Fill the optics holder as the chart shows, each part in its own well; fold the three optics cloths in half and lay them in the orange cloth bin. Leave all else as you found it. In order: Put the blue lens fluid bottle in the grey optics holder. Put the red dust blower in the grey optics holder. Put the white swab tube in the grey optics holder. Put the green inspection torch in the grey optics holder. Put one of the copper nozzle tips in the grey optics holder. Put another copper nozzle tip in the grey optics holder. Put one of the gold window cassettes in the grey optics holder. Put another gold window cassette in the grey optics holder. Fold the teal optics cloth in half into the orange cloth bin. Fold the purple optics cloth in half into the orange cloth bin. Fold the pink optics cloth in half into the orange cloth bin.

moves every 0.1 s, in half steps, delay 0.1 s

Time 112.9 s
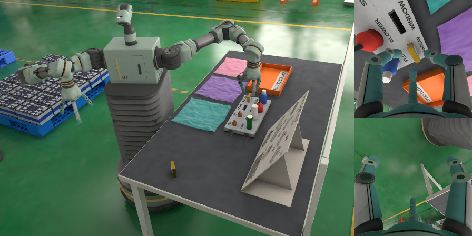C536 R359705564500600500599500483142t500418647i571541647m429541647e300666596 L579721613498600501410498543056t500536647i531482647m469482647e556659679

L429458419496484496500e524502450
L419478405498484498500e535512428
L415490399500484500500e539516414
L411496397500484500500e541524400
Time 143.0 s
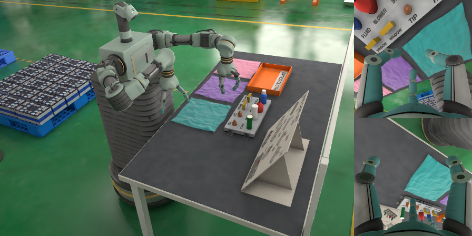C536 R475705571500600500550500587142t500419647i570540647m430540647e424666527 L546709601500600500444500417058t500537647i532482647m468481647e529668667

R518514504t500511500i491495500m509495500 L484512522500474498500e510502524
R524518506498498502500t500507499i491495499m509495499 L480514526500466498500e512504528
R528520506t500506500i491495500m509495500 L476518532500460498500e514512530
R532526506496498502500t500505500i491495500m509495500 L474520534500458498500e514516530
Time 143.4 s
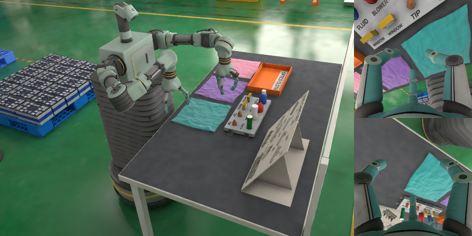C536 R478708571499600499549501587117t500433647i557533647m443533647e427667528 L543711604501600501456501410058t500537647i532482647m468481647e531668672

R536530506t500506500i490494500m510494500 L474522536502456498500e514514530
R540534506496498500500t500507500i490494500m510494500 L472520534502456498500
R542534506496498500500t500508500i490494500m510494500 L472520536502456498500
R542538506t500508500i490494500m510494500 L470522536500456498500
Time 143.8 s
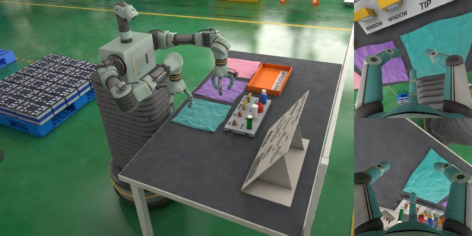C536 R484713572498600498549503587094t500441647i546526647m454526647e432669530 L540715609503600502479502402058t500537647i532482647m468481647e533671677

R542538506496498500500t500508500i490494500m510494500 L472522536500454498500e510522530
R542536506t500508500i490495500m510495500 L472522534500454498500
R540538506496498502500t500508500i495498500m505498500 L472522534502454498500
R538538504t500511500i496498500m504498500 L472520534502456498500
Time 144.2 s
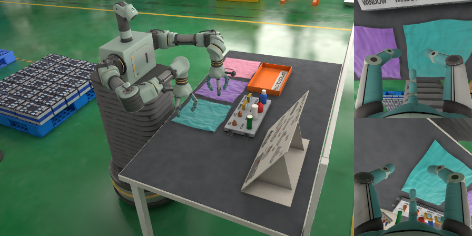C536 R490719572498600496548504588073t500449647i536521647m464521647e436672532 L536718613503600503500503400058t500537647i532482647m468481647e534673681

R534542504496498502500t500508500i499499500m501499500 L474520534502456498500e506516522
R530546504t500506499i490494497m510494497 L474524534500456498500e506518522
R526548504t500503500i499499500m501499500 L476524530500456498500
R518548504t500505499i494497499m506497499 L476528528500454498500
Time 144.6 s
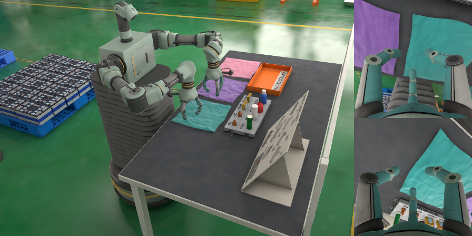C536 R496726573497600494547507588056t500460646i529517646m471517646e442676535 L531722619504600504527503404058t500537647i532482647m468481647e536677686

R512546504t500503500i504502501m496502501 L478528526502456498500e502520512
R508542502 L478538524502464498500e502522512
R504538502 L482548524502472500500e502534518
R502534502 L484558520
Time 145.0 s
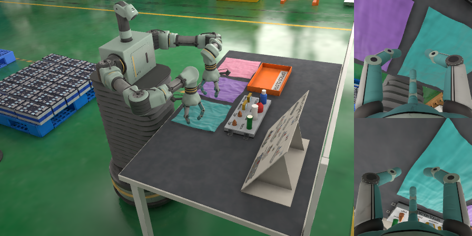C536 R499734573497600494547507588056t500463646i531518646m469518646e443681536 L528728623504600506548503412058t500537647i532482647m468481647e536681688

R500526502 L490558514500492500500
R500520500 L494550508
R498516500 L494542504
R498512500 L496530502
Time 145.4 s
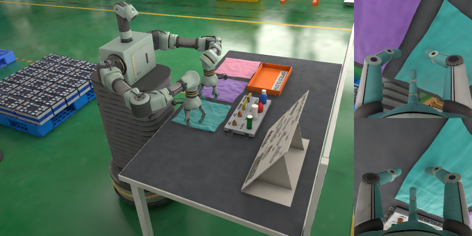C536 R499739573497600494547507588058t500463646i532518646m468518646e443684536 L527737625503600506553504415058t500537647i532482647m468481647e536687690

R498508502 L498520502
R498504502
hold
hold
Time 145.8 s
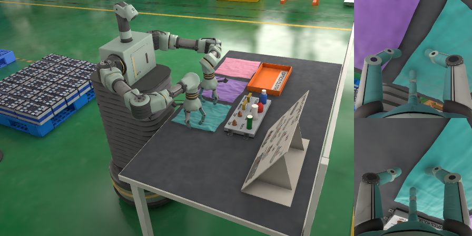C536 R499741573497600494547507588058t500463646i532518646m468518646e443685536 L526740625503600506553504415058t500537647i532482647m468481647e536689690

hold
L498498500
hold
R498496502
R498494502 L498500502
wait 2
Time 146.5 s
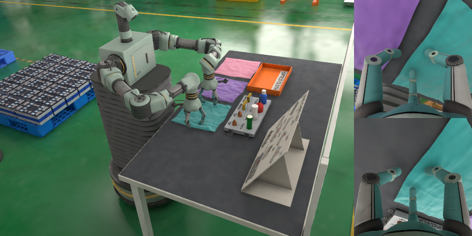C536 R499740573497600494547507588058t500463646i532518646m468518646e443685536 L526741625503600506553504415058t500537647i532482647m468481647e536690690

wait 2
R498500502 L500498502
R498502502 L500500502
R498504502 L500504502
R498506500 L498506502
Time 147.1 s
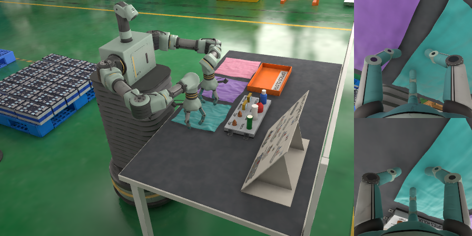C536 R499740573497600494547507588058t500463646i532518646m468518646e443685536 L527741625503600506553503415058t500537647i532482647m468481647e536690690

R498506500 L498506502
R498506500 L498506502
R498506500 L498504502
R498506500 L498506502
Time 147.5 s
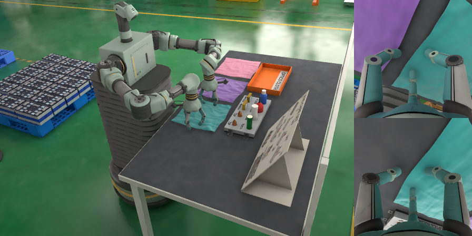C536 R499742573497600494547507588058t500463646i532518646m468518646e443686536 L527742625503600506553503415058t500537647i532482647m468481647e536690691

R498508500
R498508502 L498504502
hold
R498508500
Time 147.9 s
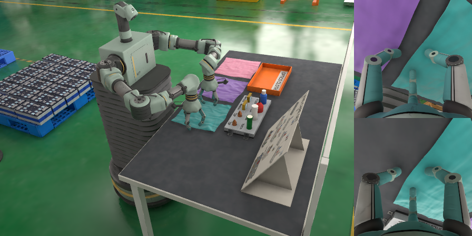C536 R499743573497600494547506588057t500463646i532518646m468518646e443686536 L527742625503600506553503415058t500537647i532482647m468481646e536691691

hold
Ri500501501m500501501
hold
Rm500502501 Lt500500499
hold
R498506500t500504501i496499501m504498501 Lt500495500i496502500m504503500
R498506502t500504500m504498500 L498504500t500496500
R500504504t500505500i496498500 Li496502500
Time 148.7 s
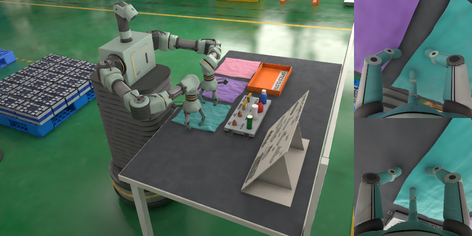C536 R499742573497600495547506588056t500465647i532518647m469518647e443687536 L526743625503600506553503415055t500536646i530482647m469482646e536691691

Rt500505500i495498500m505498500 L498504498t500495500i496503500m504503500
R500504504t500505500i495498500 L498504498i496503500
R500504504t500505500 L498504498t500495500i496503500m499501500
Rt500505500i498501500m506498500 L496504498t500495500i496502500
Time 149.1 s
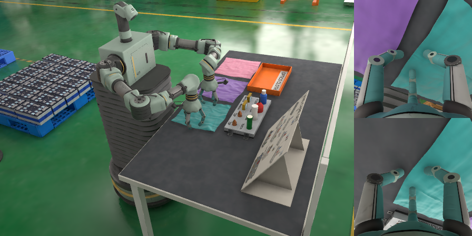C536 R499742573497600495547506588051t500470647i532516647m469516647e443686537 L526742625503600506553503415050t500533647i526485646m470481647e535691690

R500506506t500505500m506498499 Lt500494500i496502500
Rt500505500m507498499 L494504498i496502500
R500504506t500505500m502501499 Lt500499499i496502500
R500504506t500505500 L492506498i496502500
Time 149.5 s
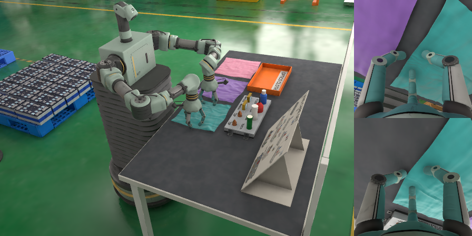C536 R499742574497600494547506588044t500477647i532515647m472514647e443686537 L527742624504600505553503415044t500530647i521488647m470480646e535691690

R500504506t500505500m501502500 Li496502500
R500504508t500505500 L494504498i496502500
Rt500505500m500502500 L494504498t500501501i496502500
R502502508t500505500 L494504496i496503500m497501501
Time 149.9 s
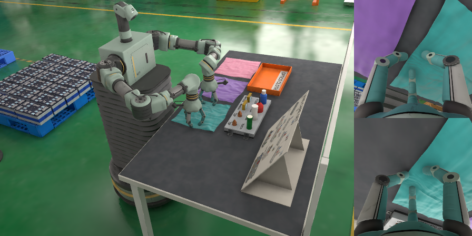C536 R499743574497600494547507588039t500483647i531513646m472514646e444686537 L526743624504600506553503415040t500530646i517490647m471481646e535691689

Rt500505500 L494504496i496503500
R502502508t500505500 Li496503500
Rt500505500 L494504496i495502500
R502502506t500505500 L492506496i495502500
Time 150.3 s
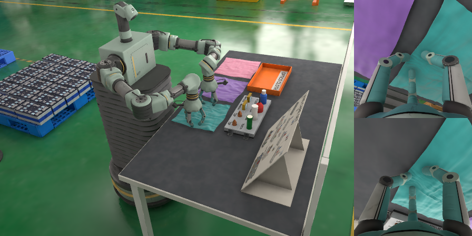C536 R500743575497600494547507588034t500489647i530512646m472514646e445686538 L526743623504600506553503415036t500529646i513493647m472480646e535691689

R502502506t500505500 Li495502500
R502502508t500505500 L492504496i495503500
R502504508t500505500 Li495503500
Rt500505500 L494506496i495503500
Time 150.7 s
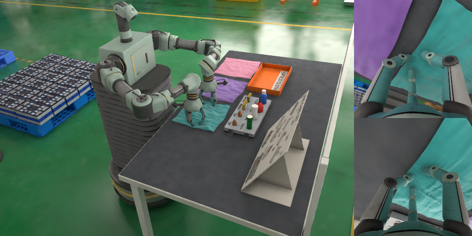C536 R500743575497600494547507588030t500495647i530512646m472515646e445687538 L525743623504600506553503415031t500528646i507495647m472480646e535691688

Rt500504497i492501499m506498499 Li495504500
Rt500513492i482494494m517492494 Lt500497499i493504496m503504499
Rt500519487i473487488m526486488 L496506498t500487496i483510488m515510495
Rt500516489i475488488m524487488 L496506498t500479491i474515478m525515489
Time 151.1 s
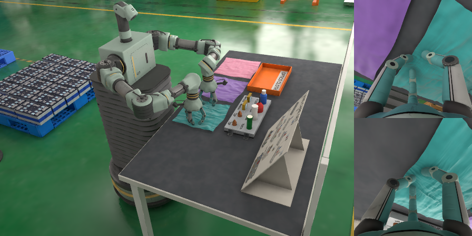C536 R500743576497600494547507588017t500504642i520511644m481511643e445687538 L525743623504600506553503415029t500528646i506497648m471483646e535691688

R498500500t500511493m515491492 L496502500t500480491i477513480m525515488
Rt500508496i488494494m512493494 Lt500486494i485508489
Ri488494494m512494494 Lt500492498i494503498m509506496
R498498502t500500502i490496496m509496496 Li499501503m506504498
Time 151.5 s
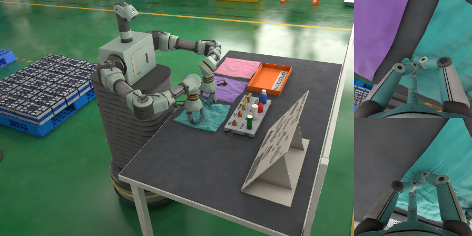C536 R500744576497600494547507588006t500519633i507502638m494502638e445687538 L525743622503600506553504415011t500509639i480511628m493495637e535691687

Rt500481514i508506509m492506509 Lt500493498m508506497
Rt500481513i508506508m493506508 Lt500489496i499501500m511508495
Rt500478511i505505506m495505506 Lt500487495m512508494
R498498502t500487507i500504503m500503503 Lt500486494m513509493
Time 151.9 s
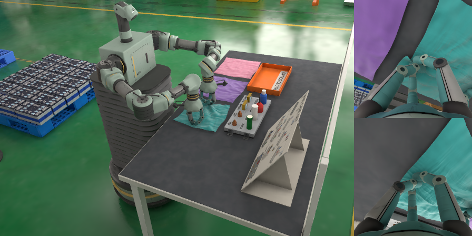C536 R500744576497600494547507588006t500513639i510502643m490502643e445687538 L525743622503600506553503415010t500508642i480512631m494495639e535691688

Rm502503502 Lt500486493m514510492
Rt500492506i497503502m503503502 Lt500485492m515511491
Ri496503502m504503502 Lm515512490
R496500500m505502501 Lt500485491m516513489
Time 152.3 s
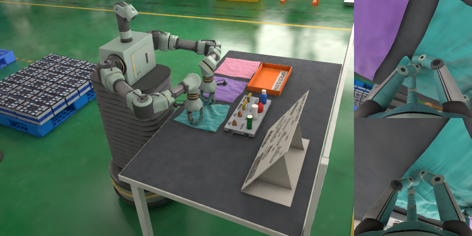C536 R500743576497600494547507588005t500508641i511501645m489501646e445687538 L525743622503600506553503415010t500506644i479512630m494493641e535691688

R496496500i494503501m506502501 L498492502t500484491
R496492500i493502500m507501500 L498486502
R496486500i492502500m508501499 L498480500t500484490m517513488
R496480500i491501499m510501499 L498476500
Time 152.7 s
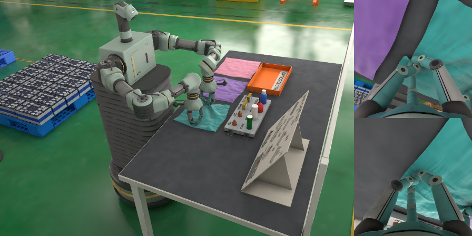C536 R500742576497600494547507588003t500506643i511500648m489500648e445686538 L525742622503600506553504415010t500505645i479512630m494492642e535690688

R498476502i490501499m511501499 L498476500m517515487
R498476502t500496502i490502497m510502497 L498476502
R500476502t500504498i480496490m520496489 L498478502t500484490m517515487
R500478502t500512492i470491480m530490479 L500478502
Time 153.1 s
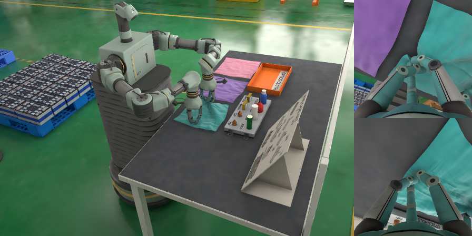C536 R500739576497600494547507588002t500505644i511498649m489499649e445684538 L525739622503600506553503415009t500504644i479512630m496492642e535688687

Rt500491503i493504498m507503498
R498490502t500487505m504505499 Lm517517486
hold
hold
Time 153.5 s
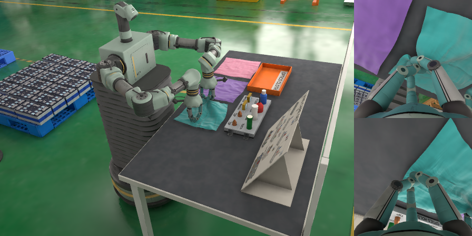C536 R500737576497600494547507588001t500509639i507497647m493497647e446683538 L525737622503600506553503415009t500502644i479512630m496491643e535686687

Lt500485490
hold
hold
R498498500
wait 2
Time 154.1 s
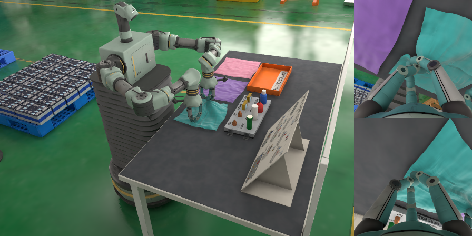C536 R500737576497600494547507588000t500508639i508497647m492497647e446683538 L525737622503600506553504415007t500501643i479512630m502491641e535686687

hold
Lm510516489
hold
Lt500507503i525486517m485502506
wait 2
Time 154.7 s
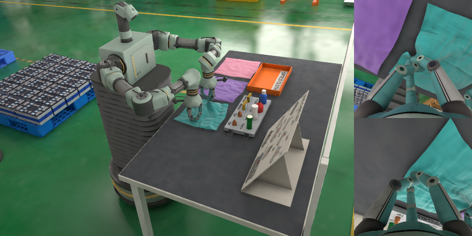C536 R500737576497600494547507588000t500508639i508497647m492497647e445683538 L525737622503600506553504415004t500506646i487506637m495492644e535686687

Lt500497499i511495507m499504500
Li511495507
Lt500499499i513494508m501502499
Lt500498498i511496507m502504498
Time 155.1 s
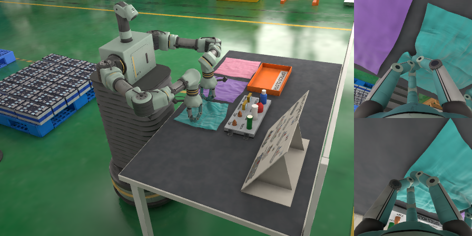C536 R500737576497600494547507588000t500508639i508497647m492497647e445683538 L525737622503600506553504415005t500507646i488504637m490491646e535686687

Lm502504498
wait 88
Rt500502498i502509501m497509501
Rt500508492
Rt500507493i503509500m497508500
Rt500504496i504506500m496506500
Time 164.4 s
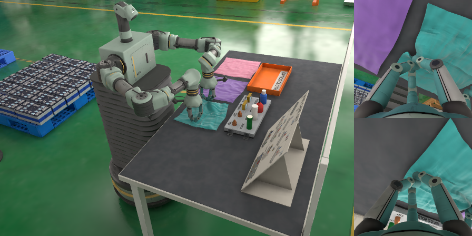C536 R500737576497600494547507588008t500514633i509505647m490505647e445683538 L525737622503600506553504415005t500507646i488504637m490492646e535686687

Rt500502498i505504500m495504500
Rt500501498i506503500m494504500
Ri506503499m494503499
Rt500501498i506503499m494503499
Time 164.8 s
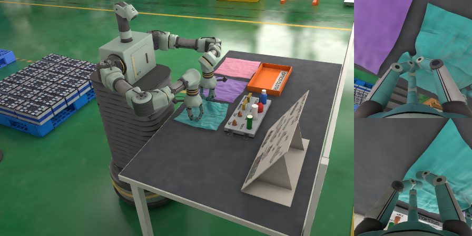C536 R500737576497600494547507588018t500516631i515509647m484509647e445683538 L525737622503600506553504415005t500507646i488504637m490492646e535686687

Rt500501498i506503499m494503499
Rt500501498i507504500m493504500
Rt500501497i508504500m492505500
Rt500501497i508505501m491505501
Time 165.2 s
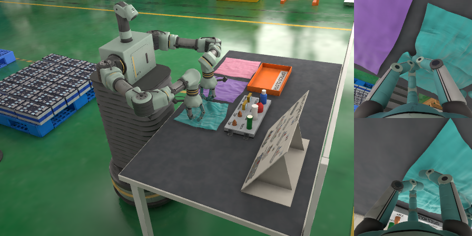C536 R500737576497600494547507588031t500518628i522513646m477513646e445683538 L525737622503600506553504415005t500507646i488504637m490492646e535686687

Rt500502497i509505501m491505501
Rt500502496i509505500m491505500
Rt500502496i509505500m492504500
R498500502t500502496m495503500 L498498500
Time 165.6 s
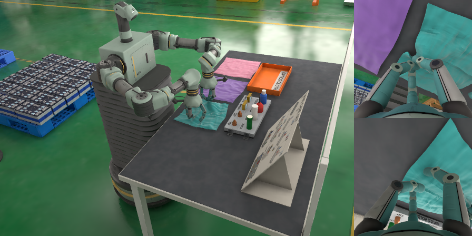C536 R500737576497600494547507588048t500520623i532518647m467519647e445683538 L525737622503600506553504415005t500507646i488504637m490492646e535686687

R498502500t500502496 L496498498
R498504498502500498500t500501496 L496496496
R498508498504500498500t500500498 L496496496
R498510496506500498500t500499498 L496496494
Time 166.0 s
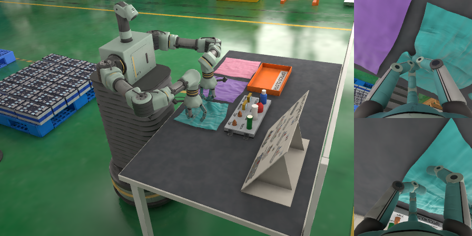C536 R500738576497600495547506588053t500522619i536520647m465520647e445684538 L525737622503600506553503415005t500507646i488504637m490492646e535686687

R498514496506500498500t500500498 L496498492t500490495i500503502m511509493
R498514496506500496500t500500498 L496498492t500483489i492508494m520515485
R500512496t500501497 L496498494t500480487i489509491m523516482
R500510498504500496500t500501497
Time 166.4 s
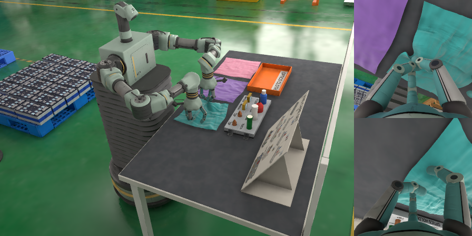C536 R500741575499600498547502588053t500522616i536520647m465520647e443686537 L524737620503600506553504415004t500504644i481508633m499494642e535686685

R500506498t500501497 L498498498i497505496m514514487
R498504500t500501497 Li500502499
R498502500502500500500t500501497 L498498500i501501501
Lt500485490i501500501
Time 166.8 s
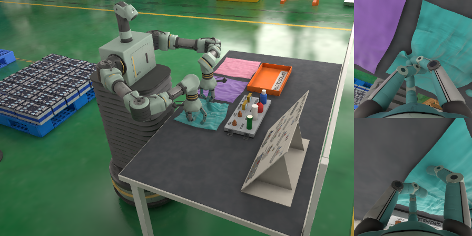C536 R500742575500600499547501588054t500523612i536520647m465520647e442688536 L524737620503600506553504415007t500502644i478512629m501492641e535686685

hold
Lt500485490
Rt500500501
hold
Rt500500502
Rt500500502
Rt500500503
Rt500500503
hold
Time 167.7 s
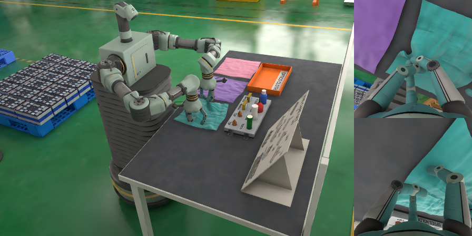C536 R500742574499600500547500588054t500523614i536520647m465520647e442688536 L524737620503600506553504415007t500501644i479512630m501492641e535686685

hold
R498500502t500500499
R498502502t500500498
R498504502
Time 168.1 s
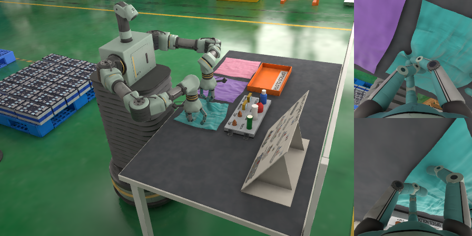C536 R500742575499600500547500588054t500523615i536520647m465520647e442688536 L524737620503600506553504415007t500501644i479512630m501492641e535686685

R498506502
R500506502t500499498
R498506502
Rt500499498
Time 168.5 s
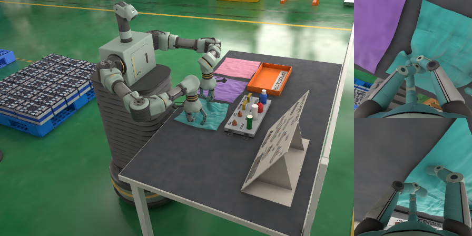C536 R500743575500600500547500588054t500523613i536520647m465520647e442689536 L524737620503600506553503415007t500502644i479512630m501492641e535686685

R498504500t500500497
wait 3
Rt500500501
Rt500500502
hold
Rt500500502
Rt500500502
Rt500500503
Rt500500503
Rt500500503
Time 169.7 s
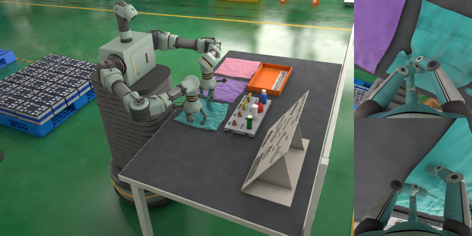C536 R500743575500600500547500588054t500523614i536520646m465520646e442689536 L524737620503600506553503415007t500501644i479512630m502491641e535686685

hold
Rt500500498
hold
hold
hold
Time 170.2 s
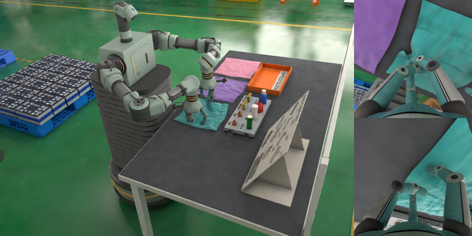C536 R500743575500600500547500588054t500523614i536520646m465520646e442689536 L524737620503600506553503415007t500501644i479512630m502492641e535686685

Rt500500497
Rt500500498
Rt500500498
Rt500500497
Rt500500498
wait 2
Rt500500501
hold
Rt500500501
Rt500500501
Rt500500502
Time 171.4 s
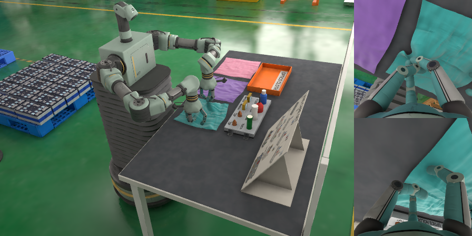C536 R500743575500600500547500588054t500523612i536520646m465520646e442689536 L524737620503600506553503415007t500501644i479512630m502492641e535686685

Rt500500502
Rt500500503
Rt500500503
Rt500500503
Rt500500502
hold
Rt500500499
